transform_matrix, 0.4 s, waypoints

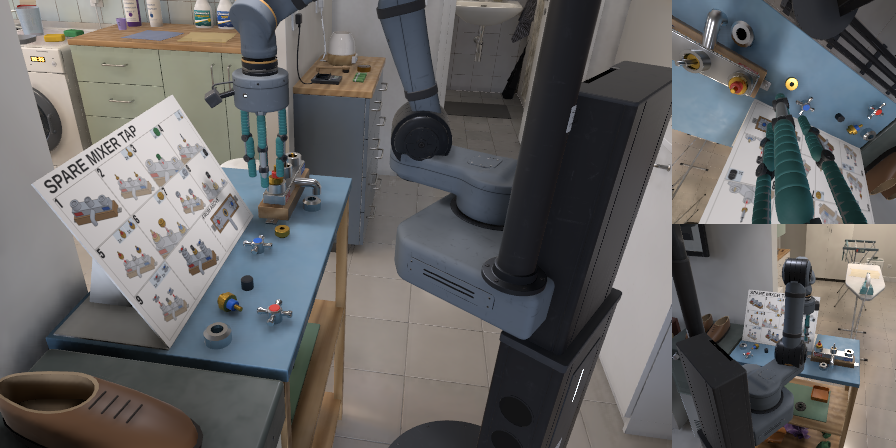R 455 191 135, 1 0 -100, -96 -28 -1, 47. Base. Camera -286 796 563, 58 -64 -50, -73 -68 2
matrix: 0.277 -0.961 0.008 0.455 -0.961 -0.277 -0.004 0.191 0.006 -0.006 -1.000 0.135; gripper: 0.047
base: 0.000 0.000 0.000

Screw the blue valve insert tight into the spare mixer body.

matrix: 0.783 -0.622 0.003 0.422 -0.622 -0.783 0.003 0.235 0.001 -0.004 -1.000 0.121
